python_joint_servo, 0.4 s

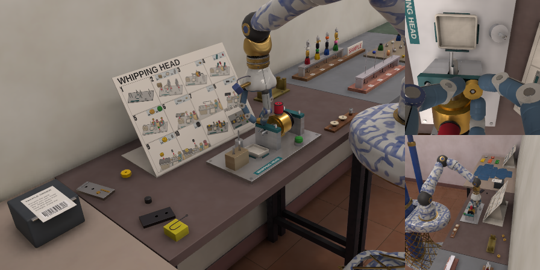R joints -83 48 -70 112 53 62 17, 415 226 88, -1 0 -100, 88 -48 -1, 19, tips 0 -18 146, 17 6 146, -10 13 146. Torso joints 502. Base. Camera -257 1056 581, 66 -60 -45, -70 -71 -9
arm.servo_j([-1.454, 0.841, -1.222, 1.952, 0.927, 1.077, 0.305])
arm.gripper.move(0.019)
arm.move_thumb(0.000, -0.018, 0.146)
arm.move_index(0.017, 0.006, 0.146)
arm.move_middle(-0.010, 0.013, 0.146)
torso.move(0.502)
base.move(0.000, 0.000, 0.000)

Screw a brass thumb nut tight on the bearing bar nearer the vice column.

arm.servo_j([-1.451, 0.828, -1.215, 1.949, 0.911, 1.072, 0.263])
arm.gripper.move(0.029)
arm.move_thumb(0.000, -0.023, 0.146)
arm.move_index(0.020, 0.010, 0.147)
arm.move_middle(-0.018, 0.014, 0.146)
